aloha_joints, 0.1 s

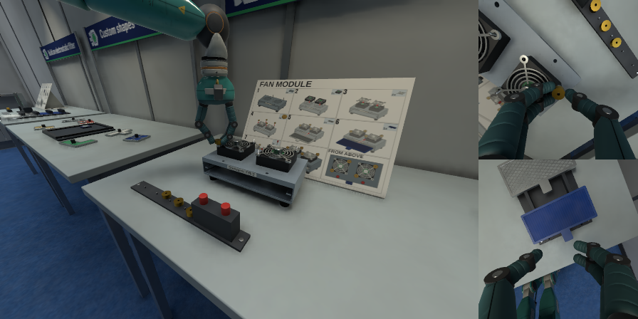R joints 64 101 -45 137 -92 80 -11, 367 -337 194, 25 -9 -96, -36 -93 -1, 47, tips 0 -33 145, 12 31 146, -12 31 146. L joints 92 73 -84 94 -83 77 170, 507 314 120, 1 0 -100, -66 75 0, 14, tips 0 19 146, 12 -13 147, -12 -12 148. Torso joints 467. Base. Head 32 25. Camera 186 49 249, 77 48 -42, 53 -85 0
[1.605, 1.280, -1.465, 1.633, -1.451, 1.345, 2.971, 0.11, 0.000, 0.019, 0.146, 0.012, -0.013, 0.147, -0.012, -0.012, 0.148, 1.125, 1.761, -0.787, 2.386, -1.612, 1.402, -0.196, 0.38, 0.000, -0.033, 0.145, 0.012, 0.031, 0.146, -0.012, 0.031, 0.146, 0.467, 0.000, 0.000, 0.000, 0.555, 0.436]

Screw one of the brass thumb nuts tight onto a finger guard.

[1.603, 1.281, -1.462, 1.633, -1.452, 1.346, 2.918, 0.00, 0.000, 0.009, 0.143, 0.012, -0.009, 0.145, -0.012, -0.008, 0.145, 1.125, 1.762, -0.787, 2.386, -1.612, 1.402, -0.196, 0.38, 0.000, -0.033, 0.145, 0.012, 0.032, 0.146, -0.012, 0.032, 0.146, 0.467, 0.000, 0.000, 0.000, 0.554, 0.436]
